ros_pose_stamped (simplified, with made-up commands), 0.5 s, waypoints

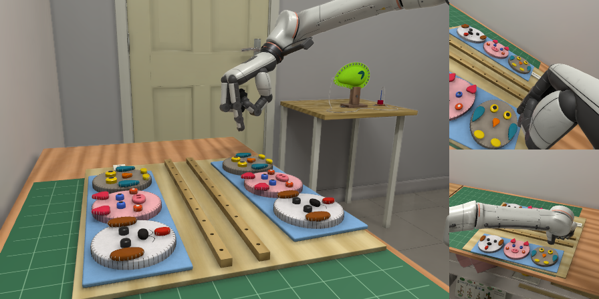R 563 -414 126, 8 13 -99, 100 3 9, 0, tips 30 63 120, 24 74 179, 9 61 109, -14 57 94, -32 55 85. Base. Camera 909 497 321, -30 -92 -26, -95 31 1
pose: {position: {x: 0.5626, y: -0.4139, z: 0.1257}, orientation: {x: -0.692, y: -0.718, z: -0.075, w: 0.016}}
gripper: {position: 0.0000}
thumb: {thumb_x: 0.0296, thumb_y: 0.0629, thumb_z: 0.1199}
index: {index_x: 0.0237, index_y: 0.0741, index_z: 0.1786}
middle: {middle_x: 0.0087, middle_y: 0.0612, middle_z: 0.1087}
ring: {ring_x: -0.0145, ring_y: 0.0565, ring_z: 0.0943}
little: {little_x: -0.0318, little_y: 0.0552, little_z: 0.0848}
base: {forward: 0.0000, left: 0.0000, turn_left: 0.000}

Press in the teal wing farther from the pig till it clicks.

pose: {position: {x: 0.5626, y: -0.4138, z: 0.1253}, orientation: {x: -0.692, y: -0.718, z: -0.075, w: 0.016}}
gripper: {position: 0.1363}
thumb: {thumb_x: 0.0217, thumb_y: -0.0141, thumb_z: 0.1754}
index: {index_x: 0.0296, index_y: 0.1489, index_z: 0.1764}
middle: {middle_x: 0.0054, middle_y: 0.1441, middle_z: 0.1775}
ring: {ring_x: -0.0175, ring_y: 0.1447, ring_z: 0.1733}
little: {little_x: -0.0396, little_y: 0.1412, little_z: 0.1489}
